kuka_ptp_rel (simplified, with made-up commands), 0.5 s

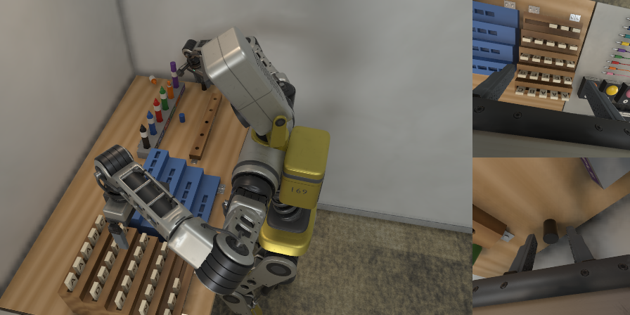R joints 91 60 -116 50 -88 75 -73, 452 -602 38, -12 -23 -97, 90 -44 0, 48. L joints 12 126 15 113 134 -99 28, 290 342 361, 0 0 -100, 0 100 0, 110. Torso joints 431. Base. Camera -73 776 1159, 17 -65 -74, -97 -26 0

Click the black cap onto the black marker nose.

R: PTP_REL {A1 -1.21, A2 -0.64, A3 0.14, A4 -1.19, A5 0.47, A6 -0.71, A7 -0.40}
R: GRIP(0.0)
L: PTP_REL {A1 -0.05, A2 0.03, A3 0.03, A4 -0.03, A5 0.01, A6 0.01, A7 -0.01}
